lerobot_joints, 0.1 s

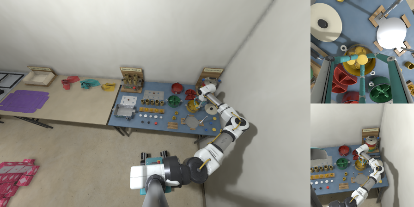R joints 92 62 -104 81 94 -77 -79, 593 -513 103, -1 3 -100, -11 99 3, 29, tips 0 -21 197, 19 10 199, -17 10 198. Torso joints 394. Base. Head -4 59. Camera 60 -16 1104, 51 -3 -86, -7 -100 -1
{"j1.pos": 92.0, "j2.pos": 62.4, "j3.pos": -104.1, "j4.pos": 80.6, "j5.pos": 94.2, "j6.pos": -76.6, "j7.pos": -78.6, "grip.pos": 16, "thumb_x.pos": 0.0, "thumb_y.pos": -21.0, "thumb_z.pos": 197.4, "index_x.pos": 19.4, "index_y.pos": 9.9, "index_z.pos": 198.8, "middle_x.pos": -16.8, "middle_y.pos": 10.1, "middle_z.pos": 198.4, "t1.pos": 394.3, "forward.pos": 0.0, "left.pos": 0.0, "turn_left.pos": 0.0, "pan.pos": -4.0, "tilt.pos": 59.0}

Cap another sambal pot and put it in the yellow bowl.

{"j1.pos": 91.2, "j2.pos": 61.8, "j3.pos": -103.7, "j4.pos": 77.7, "j5.pos": 94.5, "j6.pos": -76.2, "j7.pos": -81.9, "grip.pos": 17, "thumb_x.pos": 0.0, "thumb_y.pos": 10.9, "thumb_z.pos": 186.1, "index_x.pos": -22.4, "index_y.pos": -14.5, "index_z.pos": 177.7, "middle_x.pos": 23.5, "middle_y.pos": -12.7, "middle_z.pos": 177.5, "t1.pos": 394.3, "forward.pos": 0.1, "left.pos": 0.0, "turn_left.pos": 0.0, "pan.pos": -4.0, "tilt.pos": 59.0}
